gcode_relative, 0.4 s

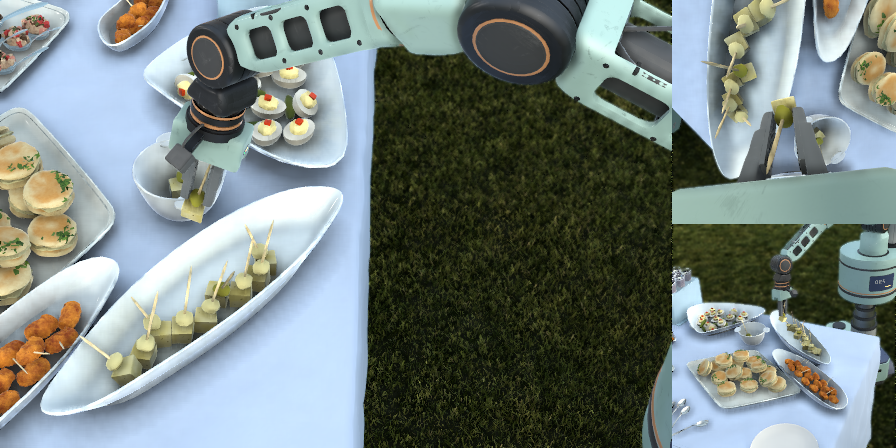R 426 -635 889, 23 -7 -97, 59 -78 20, 19. Camera 913 255 1866, -44 -55 -71, -80 61 2

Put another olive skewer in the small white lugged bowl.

G91 G1 X-29.6 Y-75.5 Z-27.0 A-6.7 B-2.9 C-10.8 S17.6
